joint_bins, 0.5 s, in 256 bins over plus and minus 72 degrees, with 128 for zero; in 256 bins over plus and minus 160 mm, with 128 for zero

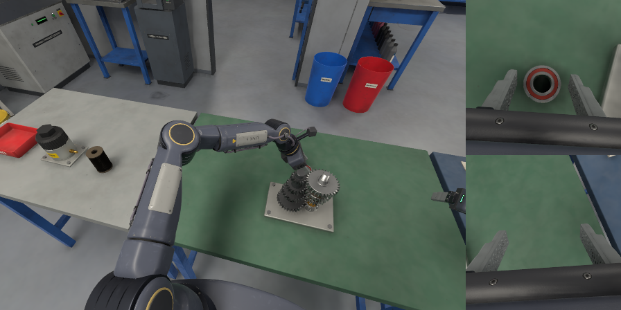R joints -63 12 -100 115 28 22 134, 442 -434 217, 60 -16 -79, -25 -97 0, 90. L joints 5 78 47 62 133 -42 -38, 628 -107 38, 17 -59 -79, -96 -28 0, 64. Torso joints 539. Base. Camera 49 19 700, 64 17 -75, 26 -97 0

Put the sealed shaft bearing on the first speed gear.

128 128 128 128 128 128 128 210 128 132 127 126 127 130 127 149 128 128 128 128
